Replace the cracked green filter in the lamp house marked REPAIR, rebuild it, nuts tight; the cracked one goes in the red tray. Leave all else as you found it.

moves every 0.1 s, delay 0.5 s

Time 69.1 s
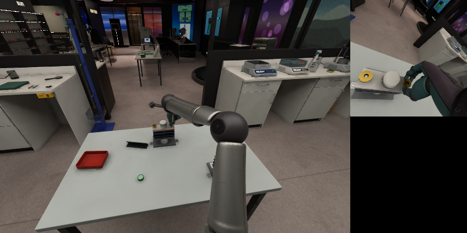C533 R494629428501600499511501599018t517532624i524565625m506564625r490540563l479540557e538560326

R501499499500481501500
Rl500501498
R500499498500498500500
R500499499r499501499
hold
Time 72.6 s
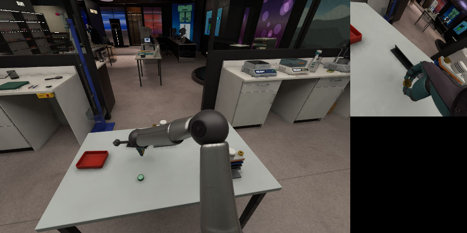C533 R451657391501600500485500599017t514532624i524564625m506564625r490543556l478542551e519558324

Rt500495500i500505500m500505500
Rt501492500i499507500m500506500r500498504l500499501
Rt501491500i499508500l501498505
Rt501491500i499507500m501502500r500498507l500499504
Ri500505500r500500504l500499503
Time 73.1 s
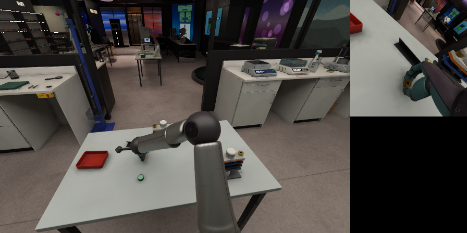C533 R451664391501600500485500599020t514530624i524565625m506566625r490543556l478542551e517559325

Rt501496501i500503500r500500502l500500502
Rt500504500i500499500m500498500r500499504l501499504
Rt501515498i500493499m500494498r500499502l501500502
Rt502525494i499488498m499490496r500500498l501500499
Rt502525493i499488498m499489496r500500497
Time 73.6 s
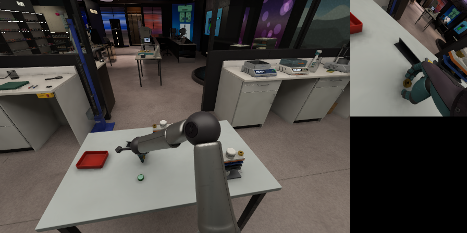C533 R451664391501600500485500599036t515522624i523573625m506572625r490541560l478540555e517559325

Rt499491502i500502501m500505502r500500502l500500502
Rt498486503i501504502m501506503r500499503l500499503
Rt498484503i501505501m501507502r500500502
R501498500t499491501i501504501m500503501r500500501l500500501
R501492500m500501500
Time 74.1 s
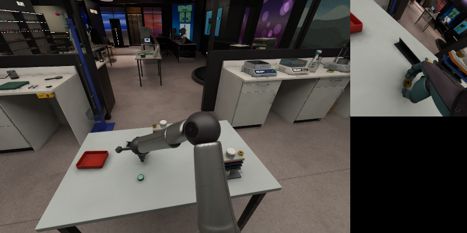C533 R451664391501600500485500599022t516531622i523569624m506567623r490540564l479540558e517559325

R501482499i500499500m500499500r500500501
R501465499t501502500
R501452499t501503500e515486486
R501442499e517484483
R501438499t500502500e517485483
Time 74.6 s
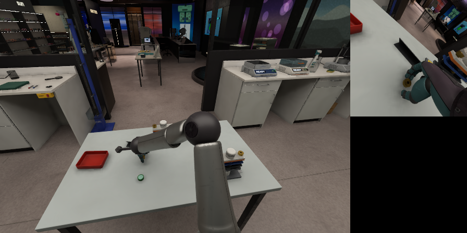C533 R451664391501600500485500599037t514520625i524572626m506573626r490540565l479539559e517559325

R501436499
R501437500t500501500i500499500m500499500
R504444506500503500500t500502500
R508453515500507500500
R514470526500513500500t500501500
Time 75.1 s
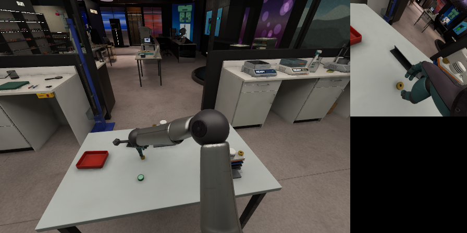C533 R451649391501600501485500599036t515521625i524572626m506572626r490540566l479539560e522554320

R519485536500517501500
R522496541500519500500e491516521
R522499544500520500500
R522499543500520500500
R523499543500520500500
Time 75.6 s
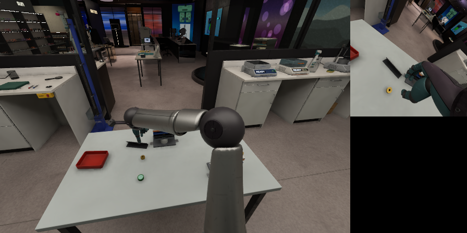C533 R452623394501600501489500599033t515523625i524571626m506571626r490540566l479539560e525549314

R521500539501518500500
R518503534501516500500
R513509524501511500500
R508516513501507500500
R504518504
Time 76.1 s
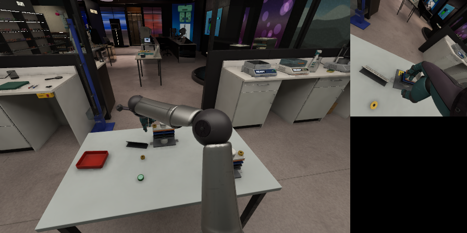C533 R460621410500600500515500599032t515523625i524571626m506571626r490540566l479539560e522555321

R502516500
R501512499
R501511499
R501507500
hold
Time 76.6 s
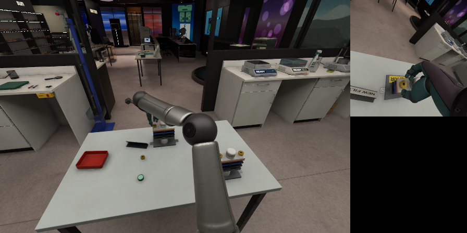C533 R467624424500600500536500593032t515523625i524571626m506571626r490540566l479539560e516563329

hold
hold
R501499499500505500500t500501500i500499500m500499500
R501499499500510500500t500506500i500494500m500494500e492507505
R500499499500514500500
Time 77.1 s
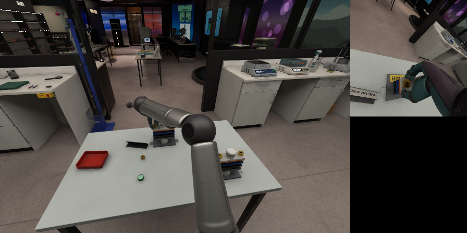C533 R467630424500600500537499593032t515523625i524571626m506571626r490540566l479539560e516564330

R500499499500513500500t500506500i500494500m500494500
R501499499500502500500t500503499i500498499m500498499
R501499498500487500500t501510497i499495498m500495498r500500498l500500499
R502499499499467501500t502518494i498492497m499492496r500500497l501500497
R502499499499451501500t502522493i498490497m499489496e548490497
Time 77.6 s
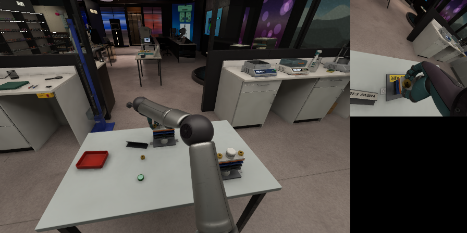C533 R467629424501600500543499590027t515526625i524568626m506567626r490540566l479539560e515565330

R502499499500442501500t501520493i498489497r500500497
R502499499500438500500t501522492i499488497m500489496r500500497l501500497e562512510
R502499499501438500500i499488496
R502499500500440501500m500489495r500500497
R503499500500450501500r500500497l500500498
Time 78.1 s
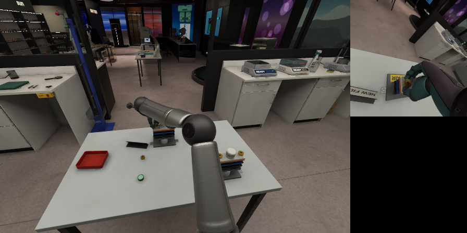C533 R467630424500600499529500596019t516531624i523564625m506564625r490540564l479539558e516564330

R502499500500463501500t501517494i498491497m500491496
R502499500500485501500t500507498i499497499m500497499r500500501l500500499e510519509
R501499499500506501500t500499500i500501500m500501500l500500501
R501499499500530500500t500498500i500503500m500504500
R500499498500547500500t500496500i500504500m500505500
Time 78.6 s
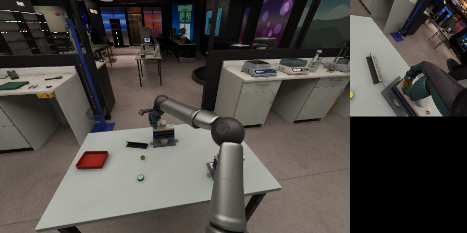C533 R467630424501600500444501583017t516531624i524563625m505564625r491540560l479539554e540570334

R499499498500558500500e452459475
R500499499501562500500i500502500
R500499500501563500500i500502500
R500498500501562500500t499504501i499497501m501496501r499501506l500500505e440502498
R499498500501552500500
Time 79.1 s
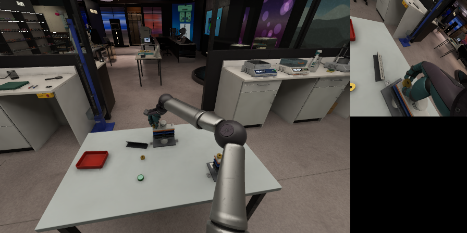C533 R467630424501600499449501586023t515529624i524566625m505567625r491540560l479539554e540570334

R500499499501538499500m501496500
R501499499501515499500t500502499m500499499
R501500499500494499500t502511497i500496499m500496498r500500499l501500499
R502500499500470500500t503519493i499492497m499492496r500500497l501500497
R502500499499453500500t503524491i499489496m499489496e546491498
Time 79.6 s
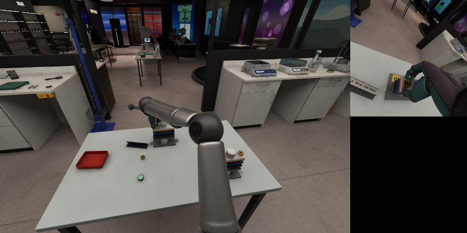C533 R467629424499600500535501594023t515528625i524566626m506566626r490540565l479539558e517564330

R503499499500442500500t502524491i498489496r500500497
R502499499500438500500i498488496m500489496r500500497l501500498
R502499499500438501500l501501498e559526518
R502499500500440501500t500523491r500500497l500501498
R502499500500449501500l500500498
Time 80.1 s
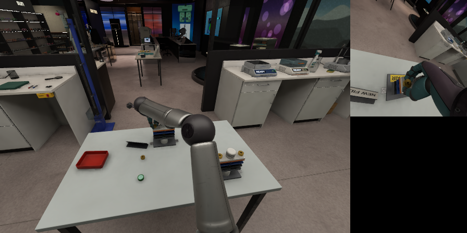C533 R467630424500600500523500597017t516532624i524564625m506564624r490541564l479539557e520563330

R502499500501460501500t500520493i499490497m500491497l500500498
R502499500500482501500t500508498i499496499m500496499l501500500
R501499499500504501500t500499500i500501500m500501500r500500501l500500501e501500500
R500499499500528501500t500497500i500503500m500503500
R500499499500546500500t500496500i500504500m500504500l500500501
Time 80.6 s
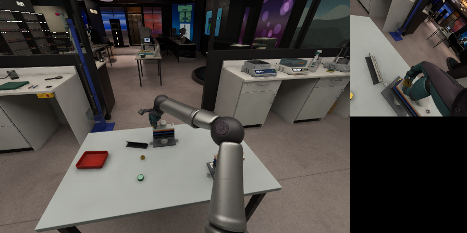C533 R467630424501600500440501580017t516532624i523564625m506564624r490540560l479540554e542573336

R499499498500557500500
R499499499501561500500m500501500e443470480
R500499499501562500500i500502500
R500499500501562500500t499503500i500498500m501497500r500500506l500499505
R500498500501553500500t499504500i500496500m501496500
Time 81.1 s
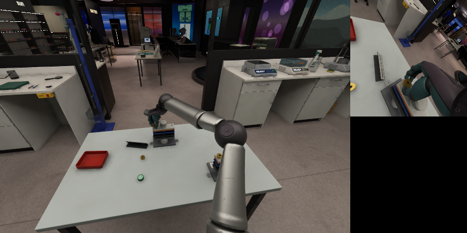C533 R467630424500600500441500581022t516529624i524567625m506566625r490540560l478540554e544574337

R499498499501541499500t499500500i500496500
R500499499500518499500i500496500m500497500r500500501
R501499498500496499500t501507498i500499499m499498499l501500500e504501502
R502500499500472500500t502517495i499494498m499493497r500500497l501501498
R502500498500454500500t503526491i498490496m499489495
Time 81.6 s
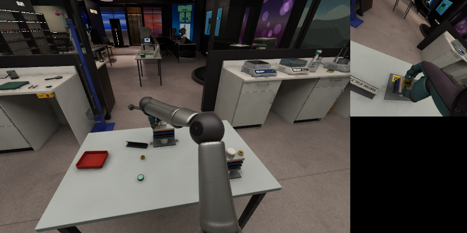C533 R467630424499600499526501597024t516528624i524568625m506566625r490540563l478539557e522563329

R502499499500443500500i498489497r500500497l501500497
R502499499500438500500t500522492r500500497l501500498e560508509
R502499500500437501500r500500497l500500498
R502499500500438501500r500500497l500500498
R502499500500447501500r500500497l500500498
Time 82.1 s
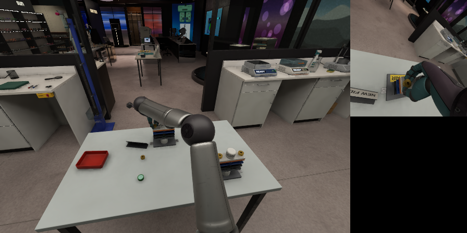C533 R467630424500600500524500597018t517531623i524564624m506564624r490540564l479540558e520563329

R502499500500459501500e526541522
R502499500500475501500t499521492r500501497l500501498
R501499500500487501500
hold
Rt498521492r500501499l500501498
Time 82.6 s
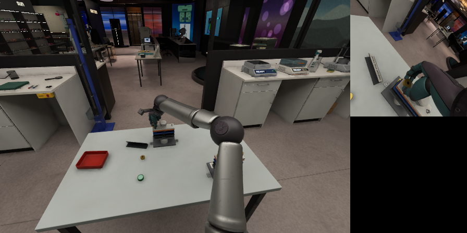C533 R467630424501600500446501584017t517532623i523564625m506564624r490540561l479540555e539568334

hold
R501499500500501500500t498518494i499491497m500491497
R501499499500508500500t500508498i500496499m500496499l500500501
R501499499500517500500t501499500i500501500m500501500r500499500
R501500499500532500500t501497500i500503500m500503500
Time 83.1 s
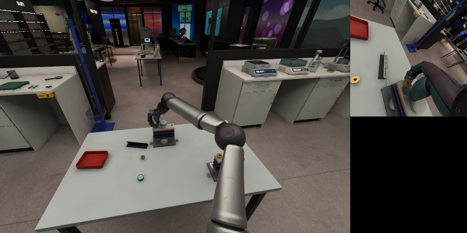C533 R467629424500600500423500564017t517532624i523564625m506564624r490541558l479541553e545579339

R500500499500545500500t501497500i499504500m500503500
R499499498500555500500e455460476
R499499499501560500500
R500499499501562500500
R500498500501562500500t498501501m501499501r500500505l501498504e439500496
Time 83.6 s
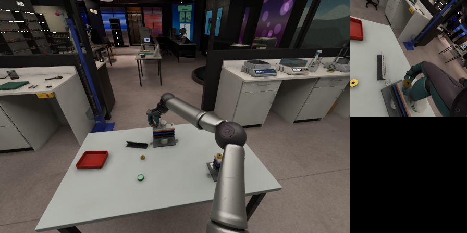C533 R467629424500600500431500573020t516530624i524565625m506565625r490541557l478541552e545577338

R500498500501554499500t498504501i501498501m501496501r500500509l501498507
R499498499501542499500t499499500
R500499498501521499500i500496501m500496500
R500499498500499500500t501504499i500499500m500498499
R501500498499474500500t501514497i499496498m499494497r499500499l500500499
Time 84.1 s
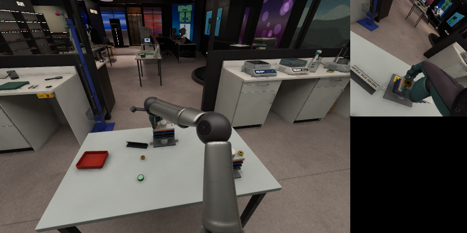C533 R467630424500600499516501599025t516528624i523568625m506567625r491540558l478541553e522562329

R502500498499455500500t501519495i499494497m499491496r499500497l500500497e543489498
R502500499500444500500t501513497i499495498m500493497l501500497
R502500499500439500500t500514496i499494499m500492497r500500497
R502499500500438501500t500516495i499493498m500491496r500500497l501501498e561523517
R502499500500438501500t499519494i499491498m500490496l500500498
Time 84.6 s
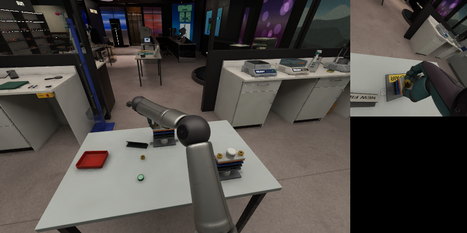C533 R467629424500600500544500590022t515528624i524565626m507565626r491541566l479539559e513565330

R502499500500446501500t500521493i499490497m500488496r500500497l500500498
R502499500501458501500m500489496l500500498
R501499500500479501500t500509497i499496499m500495498r500500499l500501500
R501499499500501501500t500499500i500501500m500501500r500500501l500500501e502502501
R500499499500526500500t500497500i500503500m500503500e488479488
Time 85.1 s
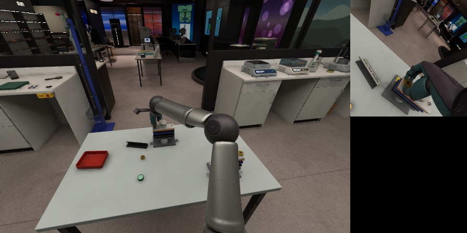C533 R467630424501600499455501589018t517532624i524565625m506564625r490540561l479540555e538568333

R499500498500545500500t500496500i500504500m500505500
R499499498500556500500t500497500
R499499498501561500500
R500499500501562500500e439483486
R500498500501563500500t498502500i500499500m500498500r500500505l501499505
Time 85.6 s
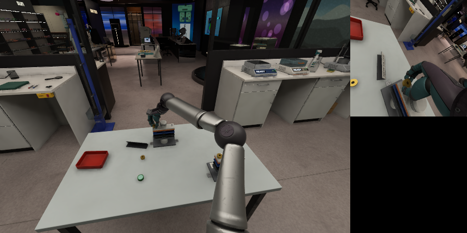C533 R467629424500600500431500572020t517530624i524566625m506564625r490540560l478540554e544576338

R501498500501555500500t498504500i500496500m500496500
R500498499501542499500m500496500
R501499499501520499500t500499500i500496500m500496500
R501499499500498499500t501502500i500501500m500499500e502502502
R502500499500474499500t502512497i499497499m500495498r500500499l500501499e526493498
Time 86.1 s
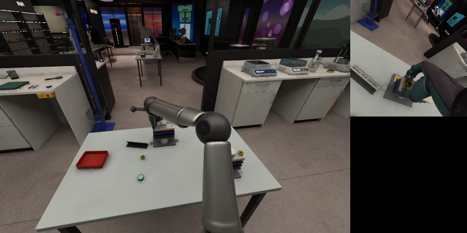C533 R467630424500600499506501600027t517527624i524569625m506568625r490540561l478540555e526562329

R502500498499456500500t502522493i498493498m500491496r500500497l500500497
R502499499500444500500t502526491i498489497m500489495l501500497
R502499499500439500500t501523491m500489495r500500497l501500497e560506508
R502499500500437501500t500523491i499488496m500488495r500500497l501501497
R502499500500437501500
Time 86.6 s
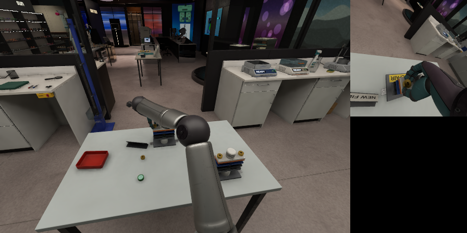C533 R467630424500600500539500592021t515529625i524565625m506565625r490540566l479539559e515564329

R502498500500446502500r500500497l500500498
R502498500501458502500t499520492i498490497m500489496l500500498
R501499500501480501500t500509497i499496499m500495498r500500499l500500499
R501499499501502500500t500499500i500501500m500501500r500500501l500500501
R500499499500526500500t500498500i500503500m500503500e487478488
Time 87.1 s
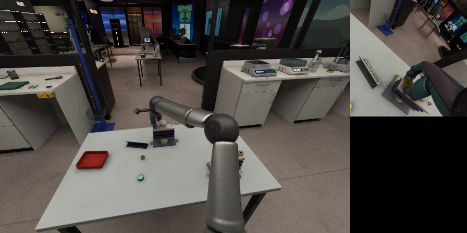C533 R467630424501600499455501589017t517532624i524564625m506564625r490540561l479540555e538568333

R500499498500544500500t500497500i500504500m500504500
R499499499500556500500r500500501
R499498499501561500500e442469478
R500498500501563500500t500498500
R500498500501563500500t498501501i500500501m500499501r500500505l500500505
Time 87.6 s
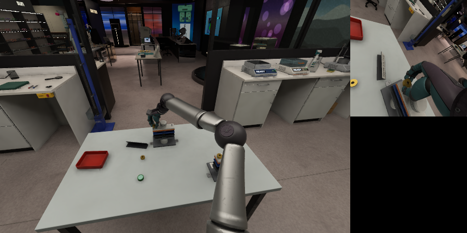C533 R467630424500600500431500572020t517530624i524565625m506565625r490540560l479540554e544576337

R500498500501555499500t498503501i500497501m500496501
R500498499501542499500t499504500
R500498498501520499500t500501500i500494500m500495500
R501499499500498499500t501508498i499497499m500497498e503501502
R502499499500474500500t502517495i499493498m499492496r500501498l501500498e526492498
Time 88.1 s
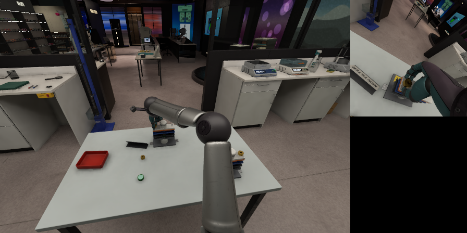C533 R467630424500600499507501600026t517527624i524568625m506568625r490540561l479539555e526562329

R502500499500456500500t502524492i498491497m499489495r500500497
R503499499500444500500t501518494i499493498m500492497l501500497
R503499499500439500500t500520493i499492497m500491496r500500497e560506508
R503499500500437500500t500522492i498490497m500489496r500500497l500500498
R502499500500437501500t500523491i498489496m500488495l500500498
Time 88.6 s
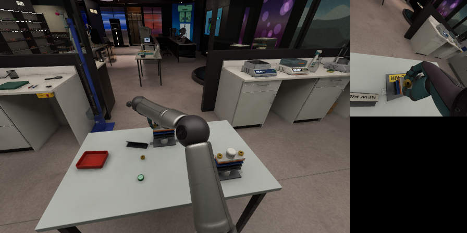C533 R467630424500600500539500592019t515530624i524564625m506565625r490540566l479539559e514564329

R502498500501445501500r500500497l500500498
R502498500501457502500t499523491l500501498
R502498500501473501500r500500497l500501498e515529516
R502498500500487501500
Rr499501498l500501498
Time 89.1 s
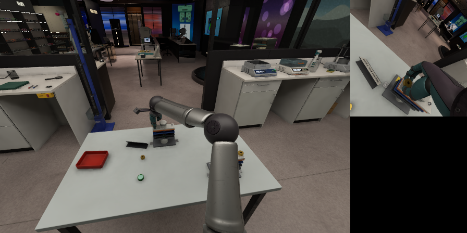C533 R467630424501600499464501593017t517532624i524564625m506564625r491540561l479540556e533564331

hold
hold
R501499500500509500500t499515495i499493498m500493497
R500499499500519500500t500503499i500498499m500498499
R500499499500535500500t500499500i500502500m500502500l500500501
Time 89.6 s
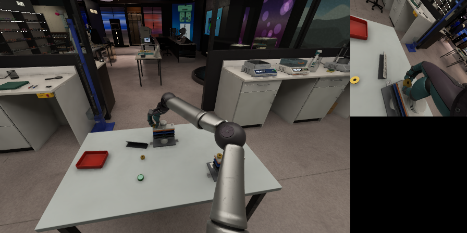C533 R467629424500600500424500565017t516532624i524564625m506564625r491540558l479541553e545578338

R500499499500548500500t501497500i500504500m500503500
R500499499501558500500t501496500i499504500m500504500e450461475
R499498498501562500500
R499498499501563500500t500497500i499500500m500501500r500499501l501499501
R499498500501562500500t499504500i500497500m500496500r500499509l501498507
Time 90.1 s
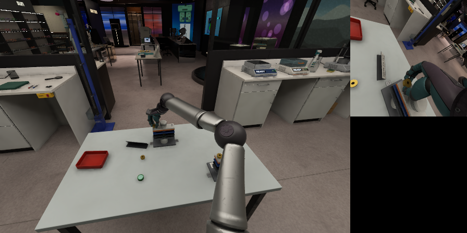C533 R467629424500600500437501578020t515530624i525565625m507565625r490541557l478541552e542573336

R499498499501553499500l501498507e448514505
R499499498501539499500i500497500m500496500
R501499498500516499500t500499500i500497500m500496500r500501502
R502500499500493499500i500497501m499500500
R502500499499469499500t501504499i500501500m500498499
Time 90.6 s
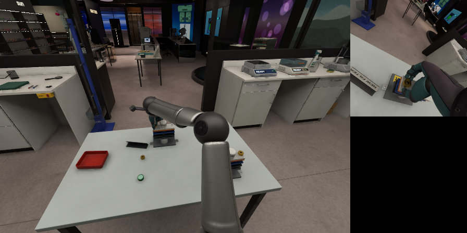C533 R467629424499600499521501598026t516527624i523568625m507568625r490540559l478540554e519562328

R502500498500451500500t501515496i499497499m500495498r500500498l500500498
R502499498500441500500t502523493i499491497m500490496r500500497e558495501
R502499499500437501500t502524491i498489496m499488495l501500497
R502499500500436501500i498488496r500500497
R502499500500437501500t501522492m499487495r500500497l501501497
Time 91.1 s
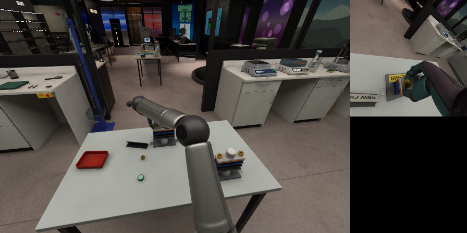C533 R467629424500600500544500590023t515527624i524565626m506565625r490540566l479539560e512565329

R502498500501447501500e542545527
R502498500501459501500t501519493i499490497m500490496r500500498l500500498
R502498500500482501500t500508498i500496499m500496499r500500501l500499500
R501499500500504501500t500499500i500501500m500501500l500500501
R500499499500528501500t499498500i500503500m500503500l500500502
